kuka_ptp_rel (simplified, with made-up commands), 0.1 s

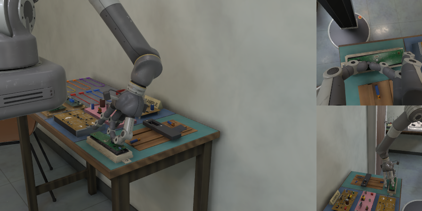R joints -48 65 -37 109 -98 -69 86, 410 169 46, -41 14 -90, 19 98 6, 2, tips 0 -16 158, 30 102 174, 0 10 160, -30 105 172. Torso joints 893. Base. Camera -115 -719 521, 59 74 -33, 78 -62 1

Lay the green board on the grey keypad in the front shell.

PTP_REL {A1 -0.01, A2 0.07, A3 -0.02, A4 0.12, A5 0.18, A6 0.33, A7 -0.12}
GRIP(0.0)
